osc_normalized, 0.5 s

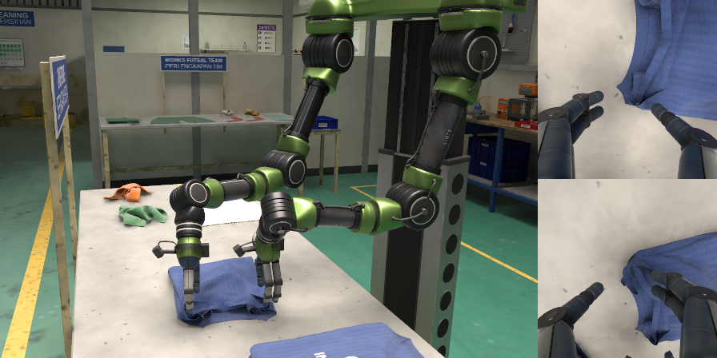R 645 -101 880, -3 -3 -100, -56 -82 4, 65, tips 0 -42 145, 12 40 146, -12 40 147. L 478 -21 878, -1 -4 -100, -37 -93 4, 65, tips 0 41 145, 12 -40 147, -12 -40 147. Base. Camera 1225 879 1441, -62 -75 -23, -77 64 1

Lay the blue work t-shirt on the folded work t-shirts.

[-0.067, -0.101, -0.042, -0.072, 0.060, -0.230, -0.04, 0.000, 0.000, 0.000, 0.000, 0.000, 0.000, 0.000, 0.000, 0.000, -0.056, -0.103, -0.048, -0.077, 0.030, 0.214, -0.04, 0.000, 0.000, 0.000, 0.000, 0.000, 0.000, 0.000, 0.000, 0.000, 0.000, 0.000, 0.000]
